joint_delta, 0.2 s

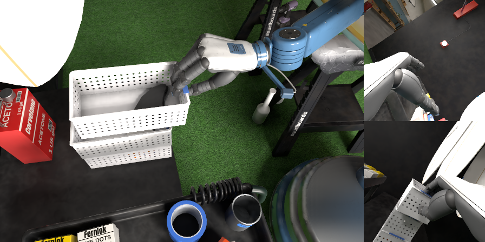R joints -43 34 22 131 -34 -31 75, 516 -575 279, 66 -28 -69, 64 -27 72, 10, tips 21 47 176, 34 82 178, 9 74 178, -14 61 80, -31 59 72. L joints -25 12 -19 132 -32 -9 127, 536 44 379, 55 -82 14, -82 -56 -4, 136, tips 21 15 175, 30 -148 177, 6 -149 178, -18 -150 173, -40 -147 146. Torso joints 313. Camera 743 -235 812, -29 -42 -86, -84 54 2

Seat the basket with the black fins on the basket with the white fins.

R515514493489520487499490t501512497i499496499m500495497r500500499l501500500 L501500500500500500500500
